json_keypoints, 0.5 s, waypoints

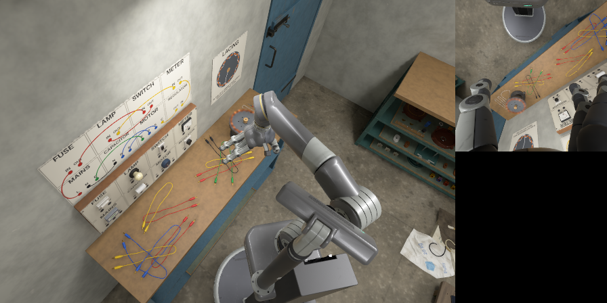R 385 117 1385, 0 0 -100, 0 100 0, 152, tips 0 -93 176, 30 125 157, 0 90 178, -30 125 157. Base. Camera -195 410 2381, 51 -16 -85, -18 -98 7
{"arm": {"points": [385.5, 117.6, 1504.8, 385.4, 31.2, 1384.9, 385.4, 203.5, 1384.6], "thumb": [0.0, -92.6, 175.9], "index": [30.3, 124.7, 156.8], "middle": [0.0, 90.1, 178.2], "ring": [-30.3, 124.7, 156.8]}, "base": [0.0, 0.0, 0.000]}

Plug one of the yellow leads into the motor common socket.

{"arm": {"points": [385.4, 117.3, 1504.9, 385.4, 31.1, 1384.9, 385.5, 203.4, 1384.9], "thumb": [0.0, -92.3, 176.1], "index": [30.3, 124.4, 157.2], "ring": [-30.3, 124.4, 157.2]}, "base": [10.9, 1.0, 0.182]}
